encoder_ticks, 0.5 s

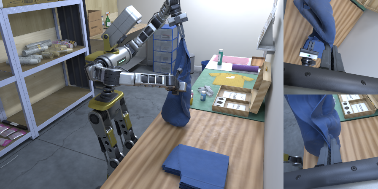R joints 105 37 -114 83 -21 46 -80, 526 -45 302, 5 83 -56, 100 0 9, 3. L joints 137 19 -93 64 112 -103 -27, 481 101 584, 36 -6 -93, 90 27 33, 3. Torso joints 465. Base. Camera 879 -1282 893, -40 81 -44, 90 43 -3
3247,2473,752,2990,1806,2576,1141,3,3606,2267,989,2775,3326,875,1741,3,465,0,0,2048

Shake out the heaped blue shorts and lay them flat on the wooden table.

3456,2536,636,3102,1721,2561,1274,0,3615,2329,975,2851,3337,914,1976,1,464,0,0,2048
